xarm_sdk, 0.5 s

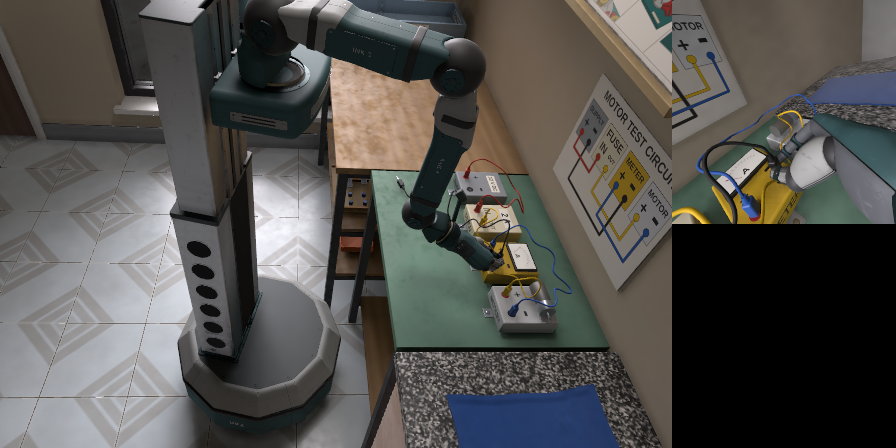R 615 -38 874, 68 48 -56, 55 -83 -4, 0, tips 14 36 124, 17 57 125, 7 45 63. Base. Camera 303 -863 1762, -7 68 -73, 98 19 8
arm.set_servo_cartesian([615.0, -37.9, 873.7, -176.1, -56.2, 30.4])
arm.set_gripper_position(0)
arm.move_thumb(14.0, 36.2, 123.6)
arm.move_index(17.0, 57.2, 125.2)
arm.move_middle(6.6, 44.5, 62.9)
base.move(0.0, 0.0, 0.0)

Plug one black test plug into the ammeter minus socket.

arm.set_servo_cartesian([614.9, -37.8, 868.7, -175.6, -55.7, 30.0])
arm.move_thumb(19.2, 64.8, 110.7)
arm.move_index(21.6, 28.4, 110.2)
arm.move_middle(6.6, 44.0, 63.1)
